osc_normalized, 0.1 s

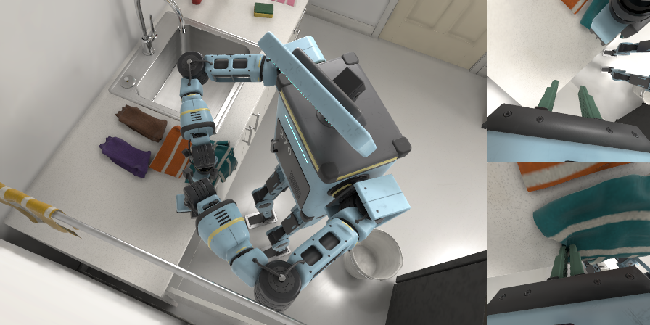R 345 -96 925, -2 5 -100, -68 -73 -2, 7. L 432 41 1076, 12 -16 -98, -97 18 -15, 39. Base. Camera 469 400 2173, -21 -38 -90, -94 33 7

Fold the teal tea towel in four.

[0.002, -0.002, 0.016, 0.000, 0.000, 0.000, 0.86, 0.000, 0.000, 0.000, 0.000, 0.000, 0.000, 0.28, 0.000, 0.000, 0.000]
